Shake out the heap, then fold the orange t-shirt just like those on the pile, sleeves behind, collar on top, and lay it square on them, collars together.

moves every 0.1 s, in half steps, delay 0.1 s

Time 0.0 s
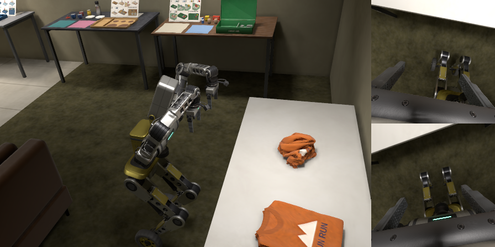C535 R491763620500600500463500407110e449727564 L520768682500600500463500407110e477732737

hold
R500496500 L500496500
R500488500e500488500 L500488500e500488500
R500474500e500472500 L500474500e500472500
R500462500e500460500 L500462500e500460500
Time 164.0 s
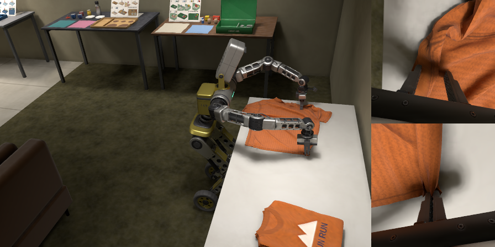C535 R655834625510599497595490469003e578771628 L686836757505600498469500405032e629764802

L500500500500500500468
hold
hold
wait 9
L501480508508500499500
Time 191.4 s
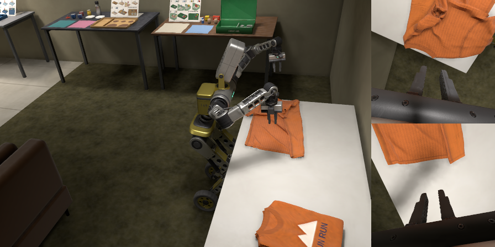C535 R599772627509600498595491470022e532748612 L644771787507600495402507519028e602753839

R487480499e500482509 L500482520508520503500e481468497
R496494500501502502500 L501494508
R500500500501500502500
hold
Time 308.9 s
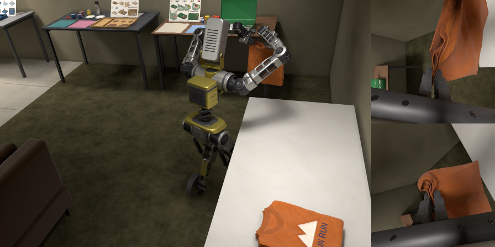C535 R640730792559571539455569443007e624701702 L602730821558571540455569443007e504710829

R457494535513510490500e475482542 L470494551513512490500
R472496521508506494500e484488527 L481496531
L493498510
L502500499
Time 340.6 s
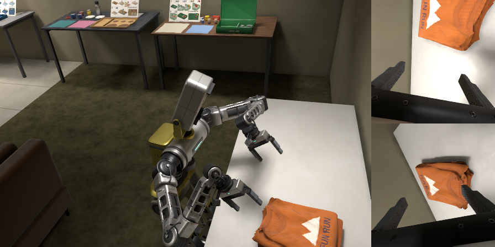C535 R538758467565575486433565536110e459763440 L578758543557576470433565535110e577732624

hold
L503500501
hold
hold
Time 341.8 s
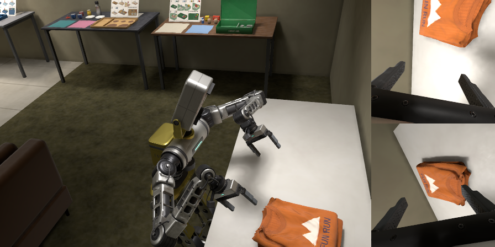C535 R535756465565575488432565535110e456762440 L577755545557576470432565535110e576731625

hold
hold
hold
hold
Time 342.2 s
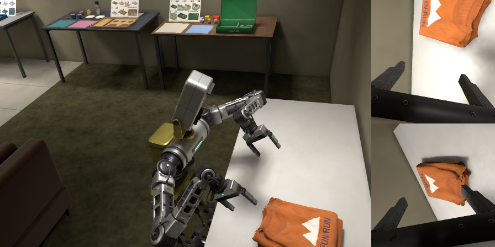C535 R535756465565575488432565535110e456762440 L577755545557576470432565535110e576731625

done
